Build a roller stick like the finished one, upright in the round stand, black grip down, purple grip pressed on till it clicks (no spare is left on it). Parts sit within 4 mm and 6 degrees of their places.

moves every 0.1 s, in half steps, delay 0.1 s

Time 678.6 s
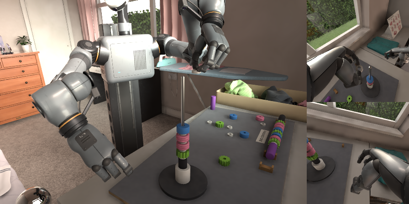C520 R475577349528591531560509420029t517514608i527578609m506544574r487540567e411548434 L527526379459591495470491595008t517472608i525438609m506455563r486457556e547526484

hold
hold
hold
L500500500
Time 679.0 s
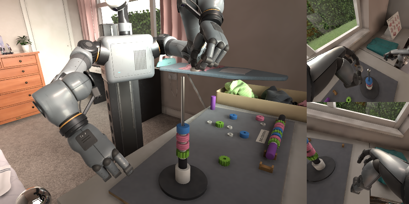C520 R475577349528591531560509420029t517514608i527578609m506544574r487540567e411548434 L527525379458591495470492595008t517472608i525438609m506455563r486457556e546525484

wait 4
R502500499
hold
R501500502
hold
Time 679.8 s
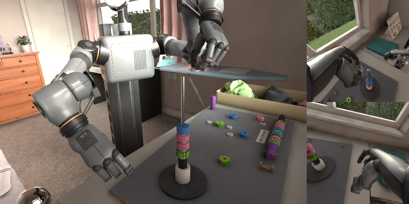C520 R476577349528591531560509420029t517514608i527578609m506544574r487540567e411547434 L527525379458591495470492595008t517472608i525438609m506455563r486457556e546526484

hold
L486500501
L470500499502500499500
L464502499
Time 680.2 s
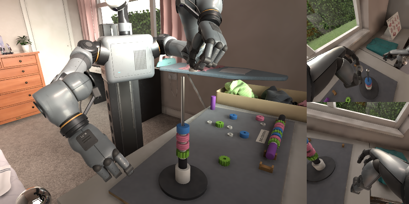C520 R476577349528591531560509420029t517514608i527578609m506544574r487540567e411548434 L524526379458591495470491595008t517472608i525438609m506455563r486457556e545526483

L470504499
L481508501
L490510500501500502500
L496512501
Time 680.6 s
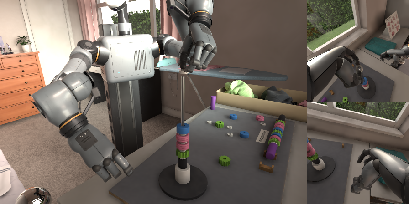C520 R475577349528591531560509420029t517514608i527578609m506544574r487540567e411548434 L519527379458591496470491595008t517472608i525438609m506455563r486457556e544527483

L498512501
L500516500
L500524500
L501542502
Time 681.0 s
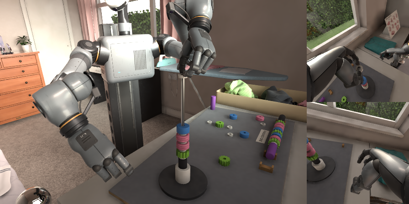C520 R475577349528591531560509420029t517514608i527578609m506544574r487540567e411548434 L519532379458591496470490595008t517472608i525438609m506455563r486457556e544530483

L501560502
L500582500
L500596500
L500604500e508554521
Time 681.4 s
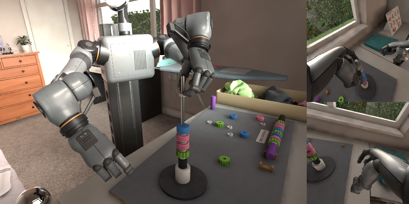C520 R475577349528591531560509420029t517514608i527578609m506544574r487540567e411548434 L519548379458591496470490595008t517472608i525438609m506455563r486457556e545540486

L500598500
L501572502
L500542503t501494497i499505498
L501518502t501498499i500502499
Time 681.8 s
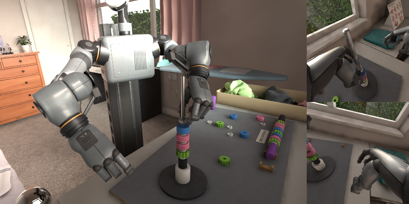C520 R476577349528591531560509420029t517514608i527578609m506544574r487540567e411548434 L519564379458591496470490595008t517472608i525438609m506455563r486457556e546548490

L500504500499498498500t500501500i500499500
L500500500500496500500t500502500
L501498502500496500500t500503500i500497500
L517498503t500505500i501493500m500501503r500501503
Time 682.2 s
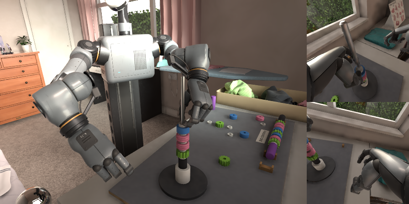C520 R475577349528591531560509420029t517514608i527578609m506544574r487540567e411548434 L519565379458591494467491594011t517474608i525436609m506455563r486457556e546549490

L535500507t500501500i500496500m500500506r500502506
L559512517t500505500i501493500m500500506r500502508
L577528528501500502500t500510500i501490500m500500506r500502506
L577550538500502503500i501490500m500500505r500501505
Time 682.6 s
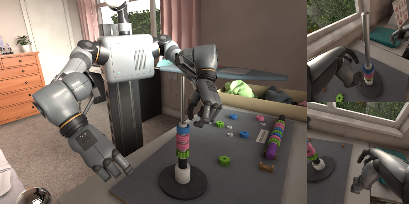C520 R475577349528591531560509420029t517514608i527578609m506544574r487540567e411548434 L533569383458591494467491594024t517482608i526427609m506456570r487460564e551551494

L564568545500502503500t500506500m500501505r500500503
L557576548500502503500t500502500
L554578547500502503500
L554580547500502503500m500500501
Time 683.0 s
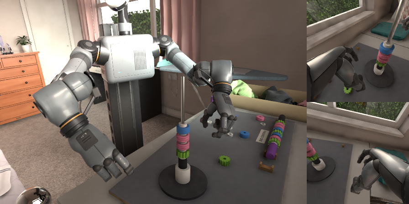C520 R475577349528591531560509420029t517514608i527578609m506544574r487540567e411548434 L544584392456590495469491595029t517485608i527422609m506457574r487460566e557562506

L557578548500502503500e524530557
L554576547498502504500
L552572544
L539554534
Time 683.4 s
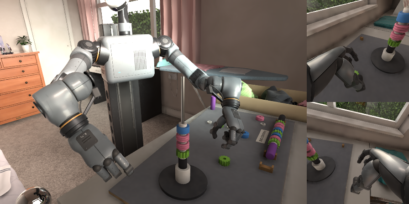C520 R476577349528591531560509420029t517514608i527578609m506544574r487540567e411548434 L556601402454589494470491595029t517485608i527422609m506456575r487460566e561568518

L525534521501500502500
L510516510
L502504503500500500500
hold
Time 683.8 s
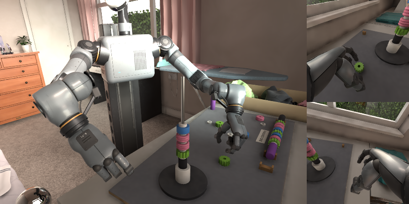C520 R475577349528591531560509420029t517514608i527578609m506544574r487540567e411548434 L559606405454588494470491595029t517485608i527422609m506456575r487460567e562569521

hold
hold
L500510490
L502522482
L501536474
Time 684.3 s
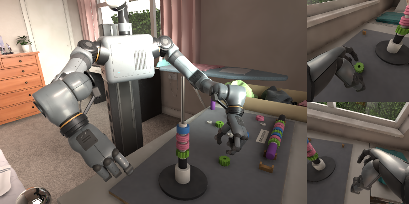C520 R475577349528591531560509420029t517514608i527578609m506544574r487540567e411548434 L560609403453588494470490595029t517485608i527422609m506456575r487460567e561569519

L504546475
L503542483
L501532494t500497500i500502500
L500516500t500495500i500505500
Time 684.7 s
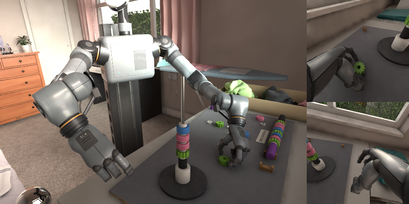C520 R475577349528591531560509420029t517514608i527578609m506544574r487540567e411548434 L560617399453588494470490595029t517485608i527422609m506456575r487460567e557569514

L501504502500496500500
Lt500496500i500505500
L500500500500496500500t500497500i500505500
Li500505500
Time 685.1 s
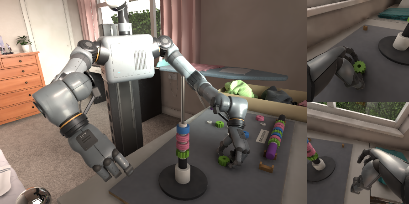C520 R475577349528591531560509420029t517514608i527578609m506544574r487540567e411548434 L560617400453588493468490594021t517480608i526428609m506456575r487460567e557569514

L498500501500498500500t500498500i500505500
L498500501500496500500t500500499i500501499
Lt500498499i500503498m500500498r500500498
L500500500500496500500t501495498i500505497m500500497r500500497
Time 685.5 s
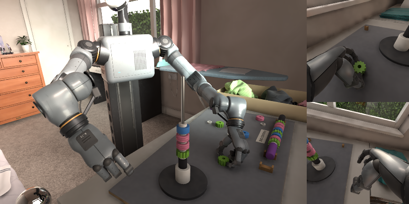C520 R475577349528591531560509420029t517514608i527578609m506544574r487540567e411548434 L560617400454588492466490594020t517480608i526430609m506456575r487460566e557570515

L500498500
L500488500t501493498i500507498m500500497r500500497
L501476502m500500497r500500497
L500460500m500500497
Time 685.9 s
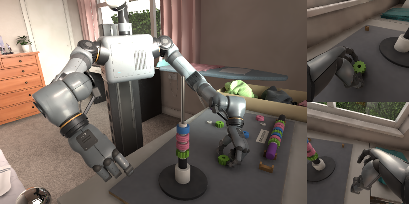C520 R476577349528591531560509420029t517514608i527578609m506544574r487540567e411548434 L560615400454588492465490593019t517479608i526430609m506456571r487460562e558570516

L500452500t501496499i500506498m500500497r500500497
L500466500t501498500i500504499m500500497
Lm500500497r500499498
L500500500500500500500m500499498
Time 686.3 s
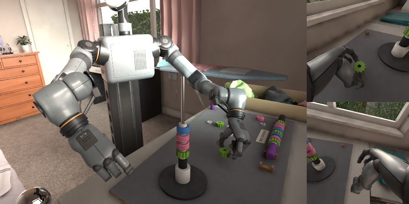C520 R475577349528591531560509420029t517514608i527578609m506544574r487540567e411548434 L560608400454588492465490593019t517479608i526430609m506456567r487459559e559569516

Lt500498499
L500498500
L496484498t500497499i500505499
L488466494
L480438490r500499499
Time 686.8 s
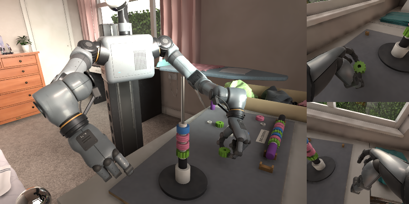C520 R476577349528591531560509420029t517514608i527578609m506544574r487540567e411548434 L560606399454588492465490593019t517479608i526430609m506455566r487459559e559568515

L474414484500502500500i500505498
L470402479m500500499
L469400481500502500500
L467400482r500500499
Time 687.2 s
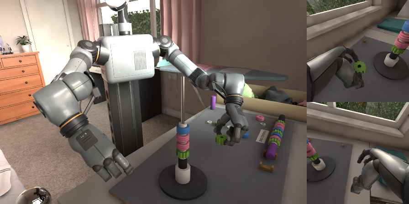C520 R475577349528591531560509420029t517514608i527578609m506544574r487540567e411548434 L554587396454588492466491593019t517479608i526430609m506455565r487458558e560562510

L467398482500502500500t501496499m500500499
L466400480500504500500m500500499e500452463
L464402477e498448460
L462402475
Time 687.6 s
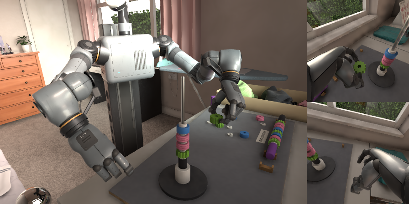C520 R475577349528591531560509420029t517514608i527578609m506544574r487540567e411548434 L546565391454588493467491594019t517479608i526430609m506455564r487458557e560552502

L460404475501502502500
L457404474
L455406476498502501500
L454410474
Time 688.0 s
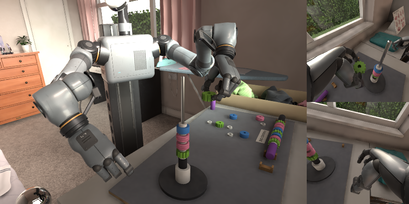C520 R475577349528591531560509420029t517514608i527578609m506544574r487540567e411548434 L537544386453588494469490594019t517479608i526430609m506455564r487458557e555540492

L460416475499502498500
L467438482
L479460488
L491482494
